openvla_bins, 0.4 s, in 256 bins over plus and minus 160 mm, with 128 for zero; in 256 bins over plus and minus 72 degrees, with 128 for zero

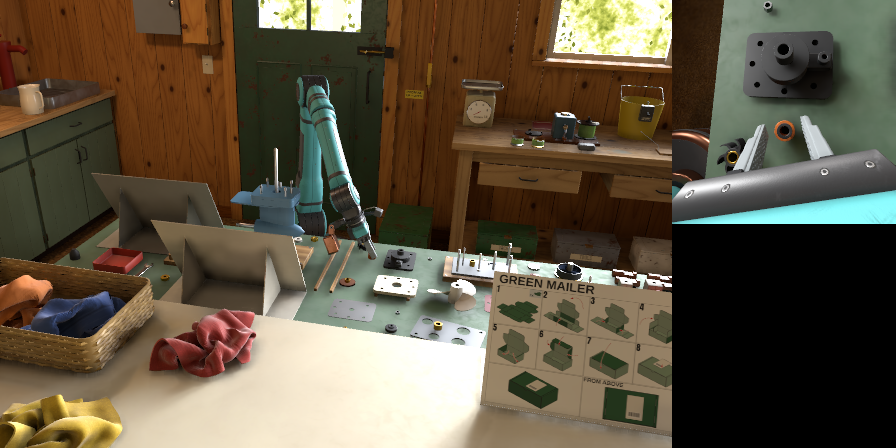R 127 94 2070, 44 81 38, 3 41 -91, 46. Base. Camera 967, 2 -91 -41

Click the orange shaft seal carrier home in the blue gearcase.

128 128 128 128 127 128 43 128 128 128
